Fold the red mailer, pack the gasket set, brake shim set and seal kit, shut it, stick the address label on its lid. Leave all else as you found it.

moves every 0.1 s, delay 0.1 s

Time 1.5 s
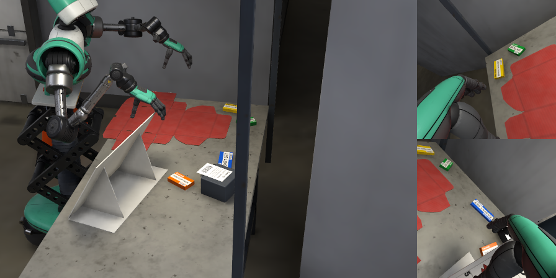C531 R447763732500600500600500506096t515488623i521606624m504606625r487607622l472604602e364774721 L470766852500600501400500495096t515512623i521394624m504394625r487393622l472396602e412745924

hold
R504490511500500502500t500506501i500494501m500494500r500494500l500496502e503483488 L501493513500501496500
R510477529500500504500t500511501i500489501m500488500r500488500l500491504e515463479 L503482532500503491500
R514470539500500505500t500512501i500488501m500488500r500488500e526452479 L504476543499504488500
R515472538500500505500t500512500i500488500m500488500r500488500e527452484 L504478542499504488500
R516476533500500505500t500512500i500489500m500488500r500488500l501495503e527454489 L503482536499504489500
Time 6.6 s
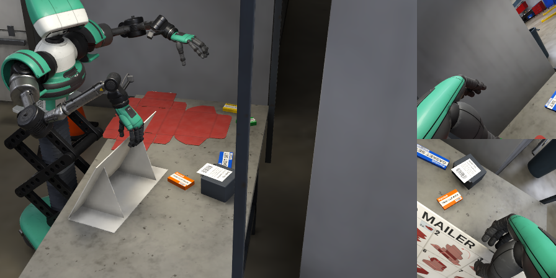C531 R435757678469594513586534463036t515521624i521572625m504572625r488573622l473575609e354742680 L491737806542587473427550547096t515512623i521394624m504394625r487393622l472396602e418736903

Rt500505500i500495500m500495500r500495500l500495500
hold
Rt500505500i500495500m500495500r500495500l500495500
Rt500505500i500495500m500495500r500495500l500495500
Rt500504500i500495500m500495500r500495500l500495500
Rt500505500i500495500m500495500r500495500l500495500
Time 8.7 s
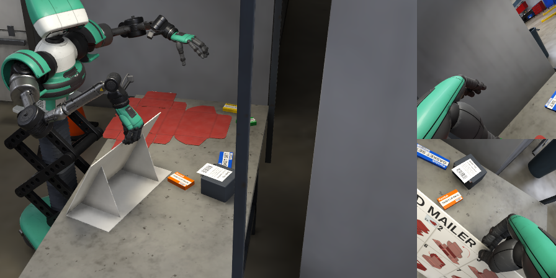C531 R435757678469594513587534463000t516542624i521554625m505553625r488552622l473550609e354742680 L491737806542587473427550547096t515512623i521394624m504394625r487393622l472396602e418736903

hold
hold
hold
R499499499
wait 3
R496493502
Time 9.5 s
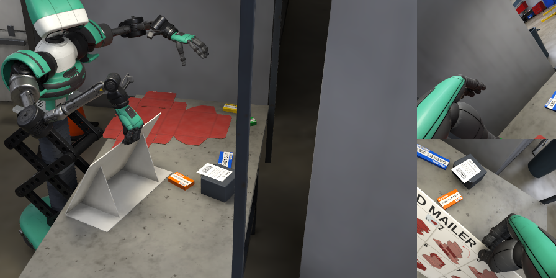C531 R434757677469594513587534463000t515542624i520553625m503552625r488552622l472550609e354742680 L491737806542587473427550547096t515512623i521394624m504394625r487393622l472396602e418736903

R491487504
R488483505
R488482505t504534481l501499500e493489496
R489477505e495484496
R490472504e496479496
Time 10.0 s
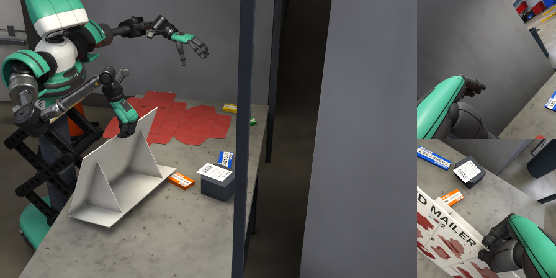C531 R430751679469594513587534463000t516541624i520554625m503552625r488551621l473549609e351740679 L491737806542587473427550547096t515512623i521394624m504394625r487393622l472396602e418736903

R491471504e497479497
R492472504r500499500l500499500e498480498
R495481503e500488500
Re500494500
hold
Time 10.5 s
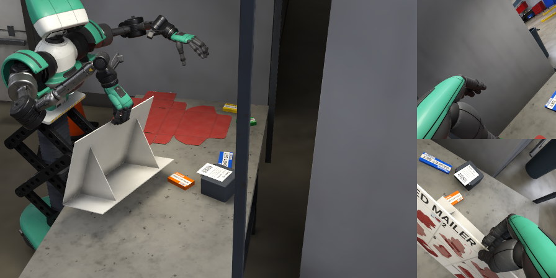C531 R426739681469594513586534463000t516541624i520554625m503552625r488550621l473548609e350731677 L491737806542587473427550547096t515512623i521394624m504394625r487393622l472396602e418737903

Rt503535481r500498499
hold
B501497500
B502489499
B505477499
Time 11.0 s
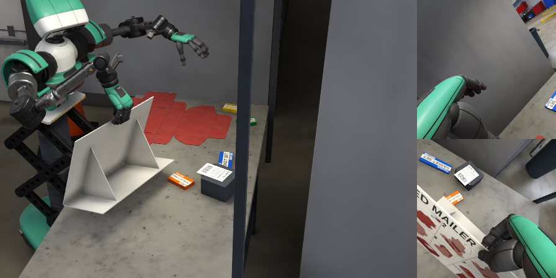C531 R426739681469594513586534463000t516541624i520553625m503551625r488550621l473548609e349731677 L491738806542587473427550547096t515512623i521394624m504394625r487393622l472396602e418737903

B508464499
B511453499
Rt502535480 B512444498
B514438498
B514434498
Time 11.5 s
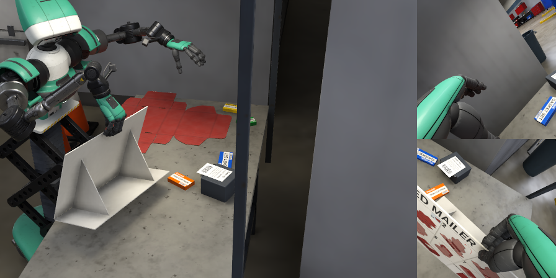C531 R422740658469594513586534462000t515541624i520553625m503551625r488550621l473548609e345731658 L487738782542587473428550548096t515512623i521394624m504394625r487393622l472396602e415737883

B515433498
B514434498
B514438498
R500499501500500501500 B512444498
Rt502535480r500499500 B511453499
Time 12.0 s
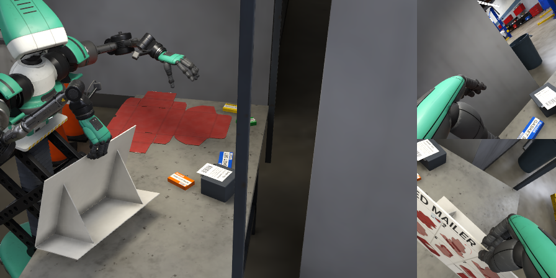C531 R415740624469594514586534462000t515541624i520553625m503551625r488550621l473548609e338731625 L480737748542587473428550548096t515512623i521394624m504394625r487393622l472396602e409737850

B508463499
B506476499
B503488499
hold
hold
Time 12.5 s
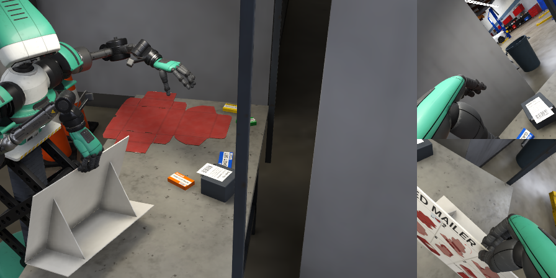C531 R412740609469594514586535461000t515541624i520553625m503552625r488550621l473548609e335730608 L478737733542587473428550548096t515512623i521394624m504394625r487393622l472396602e407737833

hold
hold
hold
R505512501500499500500e496499499
R510523503e496503499
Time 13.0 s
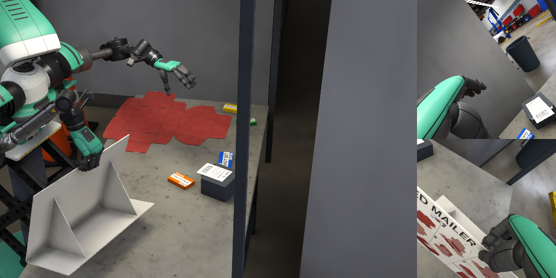C531 R412740610469594514586534461000t515541624i520553625m503552625r488550622l473548609e335730608 L478737734542587473428550548096t515512623i521394624m504394625r487393622l472396602e407737833

R510528502500499500500e496506499
R508525499
R508519497
R508513496501500501500
R509510496501500502500
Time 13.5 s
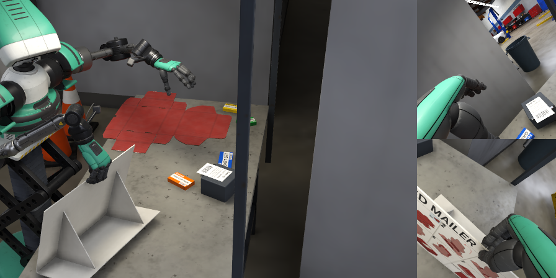C531 R417752610469594514586534463000t515541624i520553625m503552625r488551622l473548609e334733608 L478737734542587473428550548096t515512623i521394624m504394625r487393622l472396602e407736833

R510509496500500502500
R510509496500500502500
R509509497t501535480i499477488
R506506498
hold
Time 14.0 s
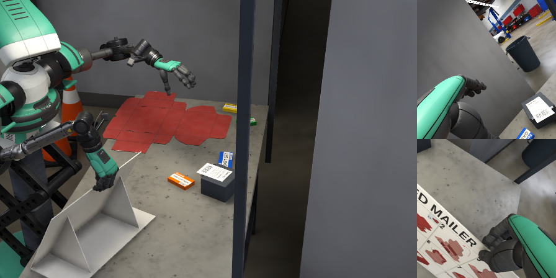C531 R422757608465593515585538463000t515541624i521553625m503552625r487551622l473548609e339734610 L478738734542587473428550548096t515512623i521394624m504394625r487393622l472396602e407736833

hold
R499499500
hold
Rt500519492i499488495m501494497r500498499
Rt499500500i500499500m500499500r500499500
Rt500499500i500501500m500501500r500501500l500501500
Rt500499500i500502500m500502500r500502500l500502500
Rt500499499i500502499m500502499r500503500l500503500
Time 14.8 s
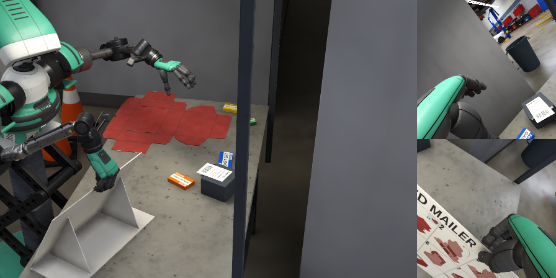C531 R422757608466593515585537463000t515539625i521555626m503553626r487551622l473548609e339734610 L478737734542587472428550548096t515512623i521394624m504394625r487393622l472396602e407736833

Rt500498499i500502499m500503499r500503500l500504500
Rt500492500i500508500m500509500r500511500l499511500
Rt500488500i500511500m500512500r501510499l499515501
Rt500491500r501508499l499511500
Rt500495500r500506500l500508500
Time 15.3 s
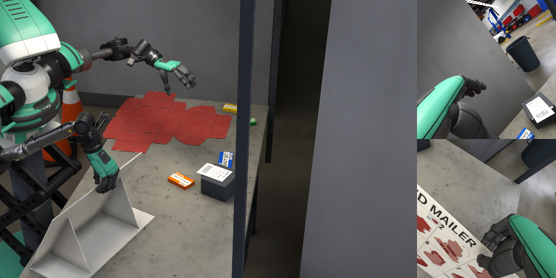C531 R422757608466593515585537463016t515531624i521563625m503562625r487562622l472560609e339734610 L478737734542587472428550548096t515512623i521394624m504394625r487393622l472396602e407736833

Rl500506500
hold
hold
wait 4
R501500501
hold
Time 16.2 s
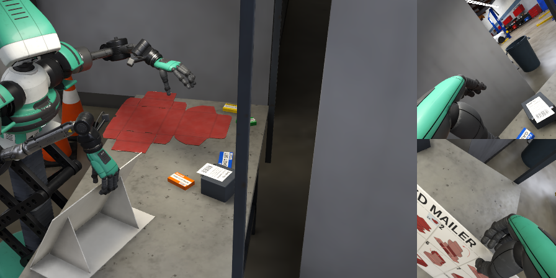C531 R422757608466593515585537463026t515526624i521567625m503567625r488567622l472570610e339734610 L478737734542587472428550548096t515512623i521394624m504394625r487393622l472396602e407736833

hold
hold
R504490498500500499500t500497500i500504500m501504500r500504500l500504500
R508481496500500498500t500493500i500507500m501508500r500508500l500507500
R508473497499500496500
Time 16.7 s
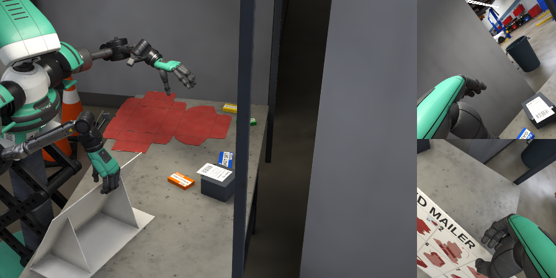C531 R423755607466593515585537463029t515525624i521569625m504569625r487570622l472572610e340734610 L478737734542587473428550548096t515512623i521394624m504394625r487393622l472396602e407736833

R502471499497500495500
R487469505496500491500r500501500
R474469510495500488500
R476480509496500491500
hold
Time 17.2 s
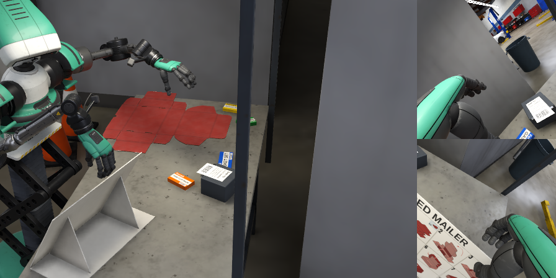C531 R419741609480598509590522461040t515519624i521574625m504575625r487575622l472576610e336731608 L478738734542587472428550548096t515512623i521394624m504394625r487393622l472396602e407736833

R499500501
hold
hold
hold
hold
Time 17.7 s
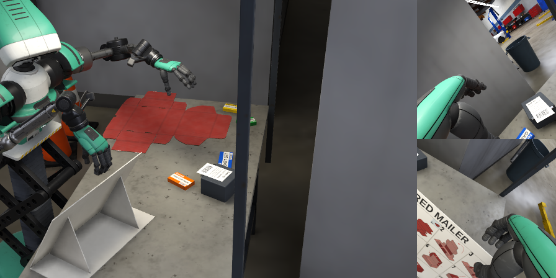C531 R418740610481598508590521461040t515519624i521574625m504575625r487575622l472576610e333731607 L478738734542587473428550548096t515512623i521394624m504394625r487393622l472396602e407736833

R499499500
hold
hold
B499501500
B497503501
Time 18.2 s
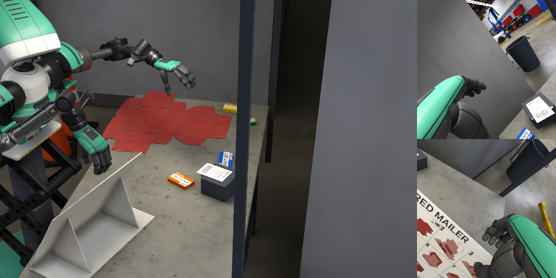C531 R418740610481598508590521461040t515519624i521574625m504575625r487575622l472576610e333731607 L478738734542587473428550548096t515512623i521394624m504394625r487393622l472396602e407736833

B494508503
B490512504
B486517505
B483520506
B480525508
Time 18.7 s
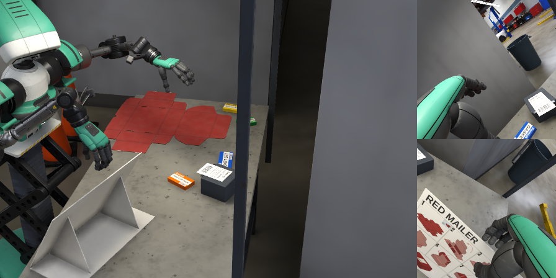C531 R417740618481598508590521462040t515519624i521574625m504575625r487575622l472576610e332731613 L476738743542587473427550547096t515512623i521394624m504394625r487393622l472396602e404736839

B477528509
B473532510
B471534510
B468538511
B467540512
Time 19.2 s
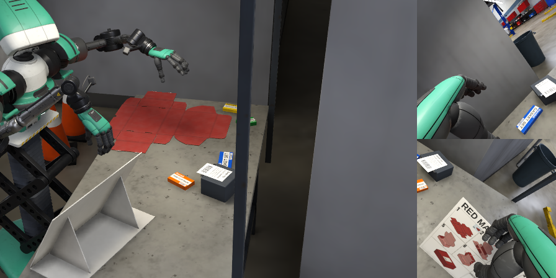C531 R415740640480598508591521465040t515519624i521574625m504575625r487575622l472576610e331731632 L470738767543587474426550545096t515512623i521394624m504394625r487393622l472396602e395736860

B464542513
B463544514
B461546515
B461546515
B461546514
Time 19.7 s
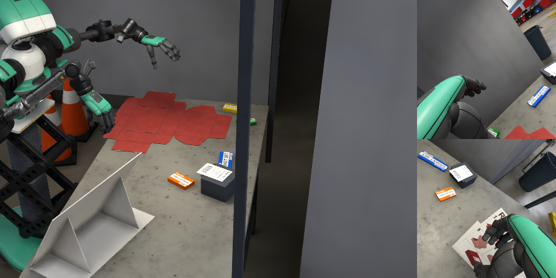C531 R411740672480598507593521470040t515519624i521574625m504575625r487575622l472576610e327731659 L460738802544587477424550541096t515512623i521394624m504394625r487393622l472396602e381736890

B461547514
B460547515
B461546515
B462545514
B463544513
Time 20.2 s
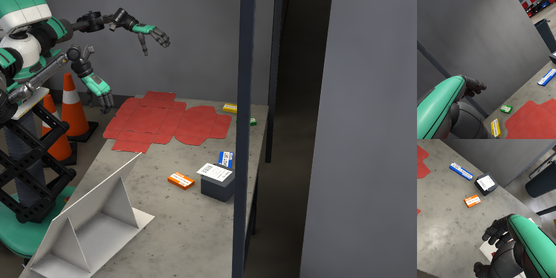C531 R405740706480598505594521475040t515519624i521574625m504575625r487575622l472576610e322731689 L447737838545587479422550537096t515512623i521394624m504394625r487393622l472396602e364736922

B465542513
B467540512
B469537512
B471534511
B474531510
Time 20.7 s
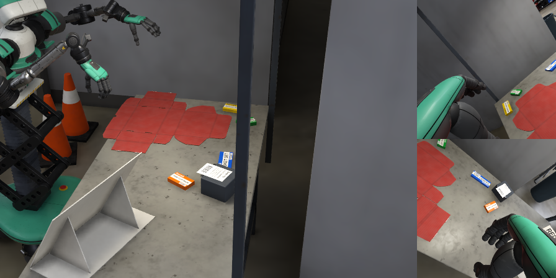C531 R398740735480598504595521479040t515519624i521574625m504575625r487575622l472576610e316731715 L434738869546587481420550534096t515512623i521394624m504394625r487393622l472396602e347736950

B477528508
B480524507
B484520506
B487516505
B491511503
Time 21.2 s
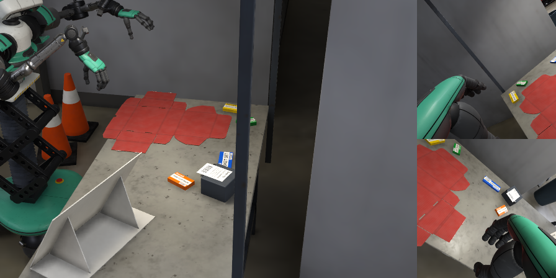C531 R393740753480598504596521481040t515519624i521574625m504575625r487575622l472576610e311731731 L426737888547587482419550532096t515512623i521394624m504394625r487393622l472396602e336736967

B494507502
hold
hold
hold
hold
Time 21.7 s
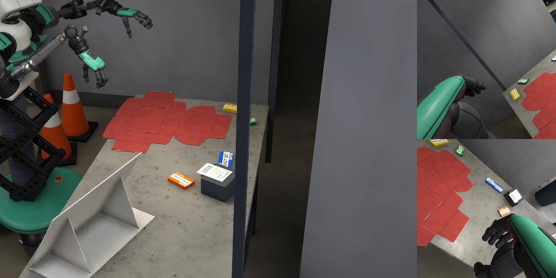C531 R392740756479598504596521482040t515519624i521574625m504575625r487575622l472576610e310731735 L424737891547587482419550531096t515512623i521394624m504394625r487393622l472396602e333736971

hold
hold
R500503500e503507501 L500503500e501506499
R501512499e508521502 L501512499e504518498
R502523500500500501500e512536503 L502522499500500501500e507532497
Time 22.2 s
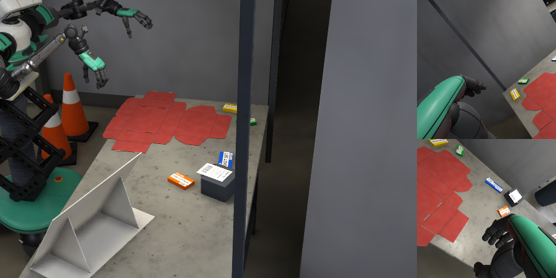C531 R392741756480598504596521482040t515519624i521574625m504575625r487575622l472576610e310731735 L424738891547587482419550531096t515512623i521394624m504394625r487393622l472396602e333737971

R502530500e513543503 L502529500e507538498
R502530500500500501500e512543502 L502530500e505537499
R500527500e511540501 L500527500e505535499
R498522500e512538502 L499522500e506534499
R498517500e513535502 L498517501e507533498
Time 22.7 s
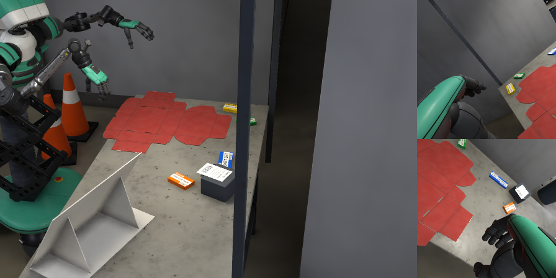C531 R393755756479598504596522482040t515519624i521574625m504575625r487575622l472576610e316751736 L425753891546587482419549531096t515512623i521394624m504394625r487393622l472396602e336754970

R498511500e515531503 L498511501e509533497
R498503501500500499500e512519504 L498503501500500499500e508523496
L498497500
R498496500 L498496500
hold
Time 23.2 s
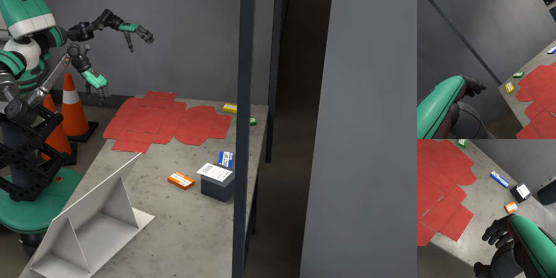C531 R393758756480598504596520482040t515519624i521574625m504575625r487575622l472576610e321764737 L424756891547586482419550531096t515512623i521394624m504394625r487393622l472396602e339767969

hold
hold
Lt507496501i500497499m500499500
Lt537473501i501491496m500491499r500496499
Lt557443487i503475486m500478495r498487495l497496497
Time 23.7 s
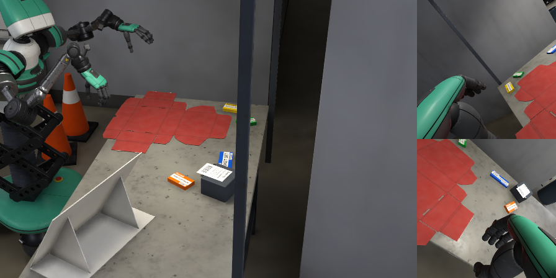C531 R393758756480598504596521482040t515519624i521574625m504575625r487575622l472576610e321763737 L424756891547587482419550531096t520509624i521393624m504393625r487393622l472396602e339767969

Lt549419467i505470479m500461483r496472485l494491493
Lt509414453i505473478m500465479r496470480l490484486
Lt485440464l491484485
Li501495495m501492492l494492492
Lt489490494i500497497m501500500
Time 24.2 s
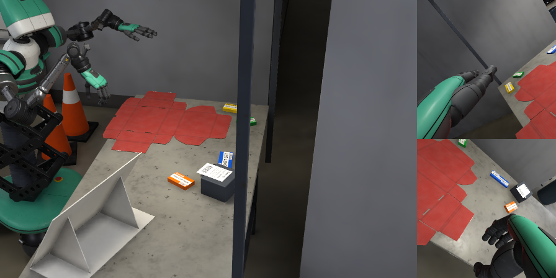C531 R392758756480598504596521482040t515519624i521574625m504575625r487575622l472576610e321763737 L424756891547587482419550531034t565404578i527361603m504349604r483359601l462381590e339767969

Lt495502505i501506505m500525518r500511509l499502501
Lt491511513i502516512m500582518r503557521l503526514
Lt484518516i502525517m501606477r506597494l512567505
Lt477518512i502519511m501577440r506586451l516577471
Lt482510506r504543440l511550452
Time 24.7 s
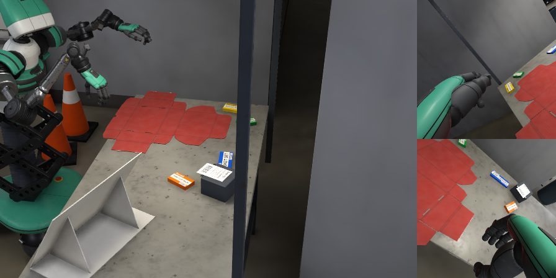C531 R392758756480598504596521482040t515519624i521574625m504575625r487575622l472576610e321763737 L424756891547587482419550531000t546413591i529381617m505449605r488441611l471433604e339767969

Lt491505501i500506503m500502476
Lt497503501m500500494l502499484
Rt500499500i500501500m500501500r500501500l500502500 Lt500503500r500500497l501498494
R508504511500493499500t500493500i500507500m500506500r500506500l500507500e502498501 L494506491501501503500m500500499
R521511527501483498500t500488500i500512500m500512500r500512500l500512499e505494502 L485515476503504506500
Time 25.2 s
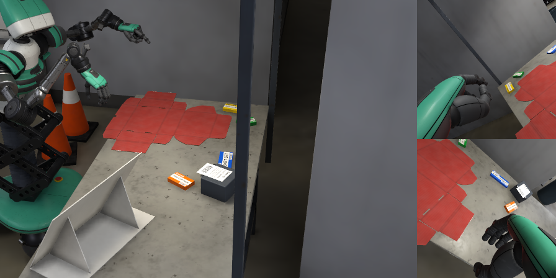C531 R393759756480598504596521482041t515519624i521575625m504575625r487576622l472578610e321763737 L424756891547587482419550531000t532421594i529390621m505460564r490462559l478463555e339767969

R531517539502476497500t500484500i500516500m500516500r500516500l500514498e511496507 L478522465505506508500l500500499
R534520542502474496500t500482500i500516500m500517500r500517500l501512497e517503513 L477525462506506509500
R534519543503473495500t500483500i500516500m500517500r500514499l500511495 L476524462506506510500
R533520544503473495500t500485499i500511500m500514501r500511500l500510495 L475525461505506510500
R533519544503473495500i500506499m500509500r500508500 L476524461505506510500
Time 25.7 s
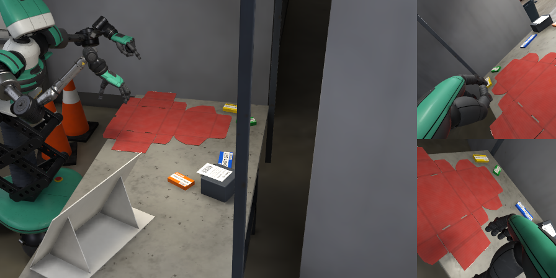C531 R408767775484599499596515524092t515493624i521601625m504600625r487599622l473597606e328763742 L412768873532594486416534543000t533422594i529390621m505460564r490462559l478462554e348772961

R533520543502473495500i500504499r500506500l499507497 L476524462505506509500
R533519543502473495500 L476524462505507509500
R533520543502473495500 L476525462505507510500
R533519544503473495500 L476525462505506510500
R533519543503473495500 L476525461505506510500
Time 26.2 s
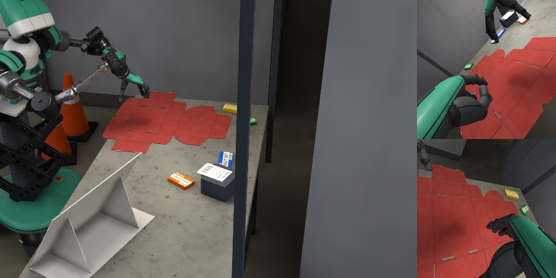C531 R425777796492600497575508565096t515488623i521606624m504607625r487607622l472604602e341766757 L399781854514599493418516554000t533422594i529390621m505460564r490462559l478462554e359778946

R532518541502474495500 L477523463505506509500
R529517538502476495500 L479521466505506508500
R525515533502480496500 L482518472504505507500
R515509521501488497500 L488510483
L495503494
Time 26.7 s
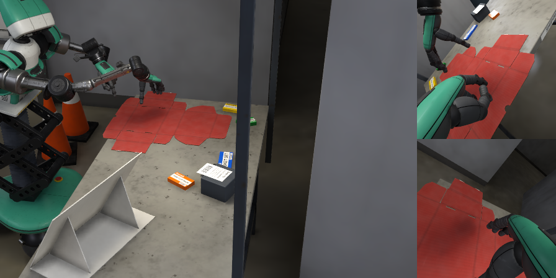C531 R440785815498600500544501590096t515488623i521606624m504607625r487607622l472604602e353758780 L388792838500600501422499563000t533422594i529390621m505460564r490462559l478462554e365782930

hold
hold
hold
R500500501 L500500500
hold
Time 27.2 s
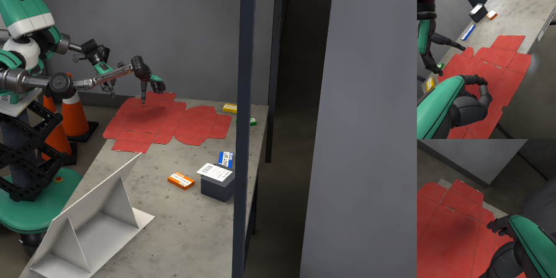C531 R441786815500600499543501591096t515488623i521606624m504607625r487607622l472604602e354757783 L388792837500600500422500563000t533422594i529390621m505460564r490462559l478462554e366783928

hold
hold
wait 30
R500519499 L490524501499500494500
R499538499 L479547502498500488500
R499550498 L474561503497500485500e472525528
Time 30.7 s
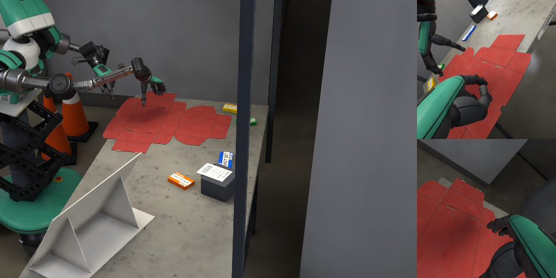C531 R441790815500600499542501591096t515488623i521606624m504607625r487607622l472604602e353758783 L386798837505600500422504563000t533422594i529390621m505460564r490462559l478462554e364784930

R500547499 L478556502497500484500e472521524
R500547499 L487549501497500485500e474518519
R499545500 L496542500497500486500e478515513
R500536500 L502538500497500486500e481513510
R500524499 L504535499498500487500e483512507
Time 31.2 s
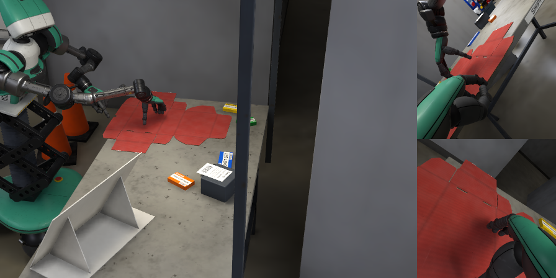C531 R440814815500600499542501591096t515488623i521606624m504607625r487607622l472604602e351769782 L380823838530595494426527562000t533422594i529390621m505460564r490462559l478462554e351795940

R500511500 L502522500498500491500e489508504
Le495503501
L500502500
hold
hold
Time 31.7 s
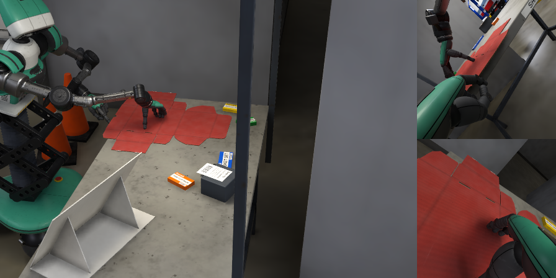C531 R441817815501600501542499591096t515488623i521606624m504607624r487607622l472604602e351772783 L380831838540591492430536561000t533422594i529390621m505460564r490462559l478462554e347798943

Rm499500501 L501499500
hold
R499506500m499500502
R499508500t500501500
R499512499
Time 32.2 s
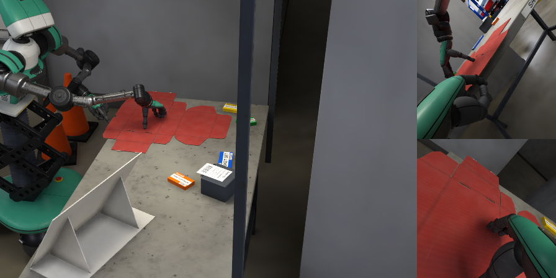C531 R441817815501600501542498591096t515487623i521606624m504606625r487607622l472604602e351772783 L380831838540591492430536561000t533422594i529390621m505460564r490462559l478462554e347798943

R500515499
R500517499
R499519500
R499520499t500502500
hold
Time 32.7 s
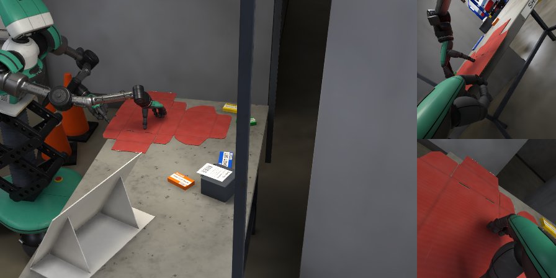C531 R441818815503600502542497591096t515486622i521606624m504605625r487607622l472604602e351772783 L380830838540591492430536561000t533422594i529390621m505460564r490462559l478462554e347798942

Rt501504501
Rt501505501m499502501
Rt501507502 L503501500
R499520499t501506502
R499522499m499502502
hold
R499522499t501506501
hold
R499523499
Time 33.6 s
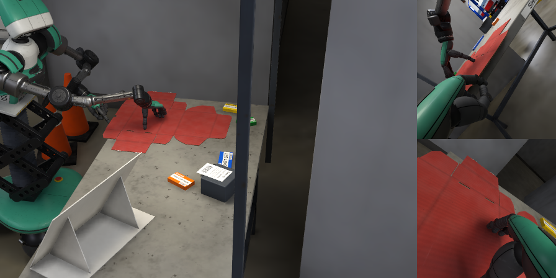C531 R441818815503600502542497591096t515487622i521606624m504606625r487607622l472604602e351772783 L380830838540591492430536561000t533422594i529390621m505460564r490462559l478462554e347798943

Rm498502502
hold
hold
Rt501506502
Rm498502501
hold
Rt500506501
hold
hold
Rm498503501
hold
Rt501506502
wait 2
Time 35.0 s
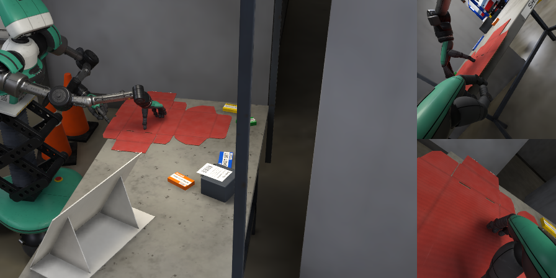C531 R441818815503600502542497591096t515487622i521606624m504606625r487607622l472604602e351772783 L380830838540591492430536561000t533422594i529390621m505460564r490462559l478462554e347798943

Rt500506501m498503502
hold
Rm498504502
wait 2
Rt501505502
hold
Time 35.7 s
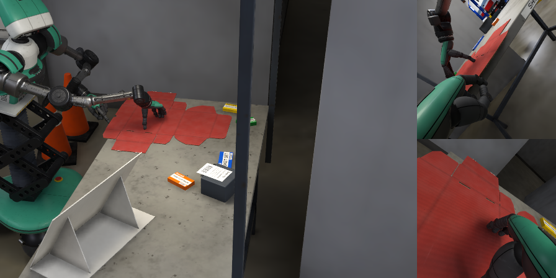C531 R441818815503600502542497591096t515487622i521606624m504607626r487607622l472604602e351772783 L380830838540591492430536561000t533422594i529390621m505460564r490462559l478462554e347798943

Rm498503501
Rt500505501 L505502500
Rm498504500 L511504498500500500500
L515503498500500499500
Rm498504500 L514498498
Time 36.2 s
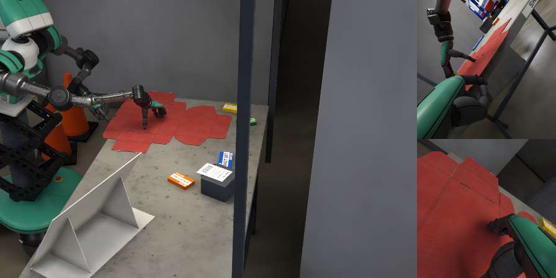C531 R441818815503600502542497591096t515487622i521606624m504606625r487607622l472604602e351773783 L382831837541591492430536561000t533422594i529390621m505460564r490462559l478462554e347798942

L510492499
L508488498
L508486499500500501500
L509485499501500504500
L510483499501500506500i499497499
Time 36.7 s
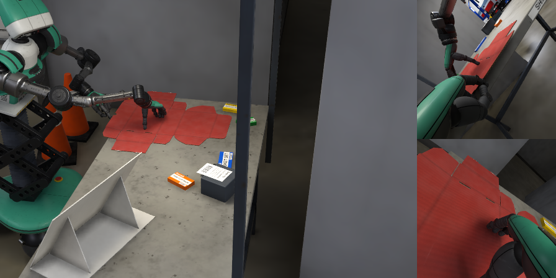C531 R441818815503600501542498591096t515487622i521606624m504607625r487607622l472604602e351772783 L385825837541591493430536562000t533422594i530394623m505460564r490462559l478462554e349797941

L511479499501499508500e515488494
Rt501505501m498504502 L513478499502499510500i498495498
R500524500 L517476498502499513500i497493498
L522475497502499515500i497492497
R500524500t501504501m498503501 L528477496502499515500i497490496
